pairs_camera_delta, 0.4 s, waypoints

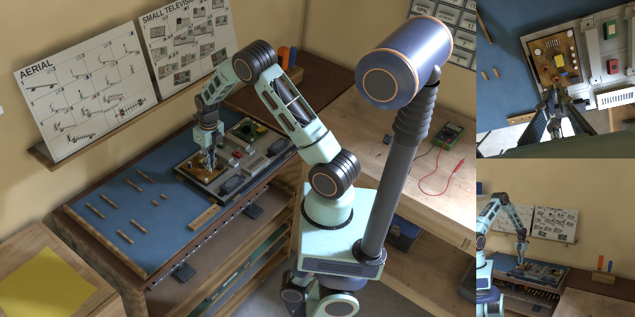R -104 21 1746, -2 74 68, 66 -50 56, 8. Base. Camera 1299, 1 -74 -68

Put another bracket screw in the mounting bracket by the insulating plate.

position x=-13 y=-72 z=+78 rotation rx=+0.5 ry=-0.3 rz=+0.7 grip=-8 | base forward=+0 left=+0 turn_left=+0.0
